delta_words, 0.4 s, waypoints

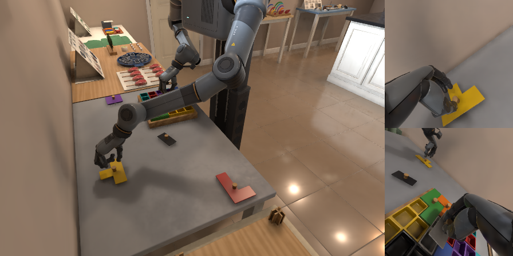R -125 564 1049, -3 100 -1, -86 -3 -50, 5, tips 16 35 122, 24 57 124, 6 57 124, -13 42 57. L -305 611 598, 0 100 0, 89 0 45, 31, tips 17 -23 123, 26 -71 125, 6 -71 125, -13 -40 67. Base. Camera 674, 0 61 80, 100 0 0

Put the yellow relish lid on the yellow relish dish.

R right 9 down 10 ccw 2 close 5t502512496i499493498m500495498r500499500 L right 0 open 1t500501500i500501500m500500500r500500499 B500500500
